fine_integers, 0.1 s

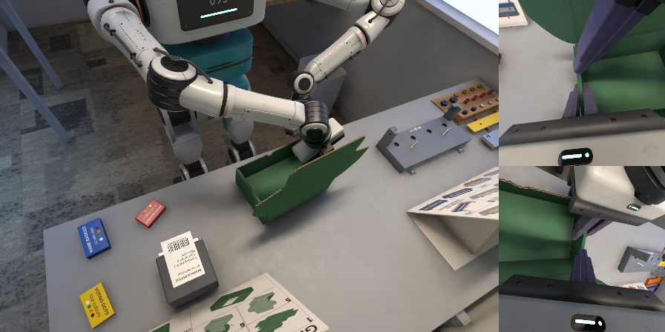R 503 158 90, 1 41 -91, -5 91 41, 0. L 466 162 38, 56 1 -83, 3 -100 1, 9. Base. Camera 777 -290 749, -46 31 -83, 49 87 6
50326,15830,9003,-660,30515,6574,0,46645,16220,3845,30033,448,9159,901,0,0,0

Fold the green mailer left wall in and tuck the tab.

50430,15663,6414,-638,30544,6188,254,46445,16202,3190,30116,318,8905,884,3,11,2
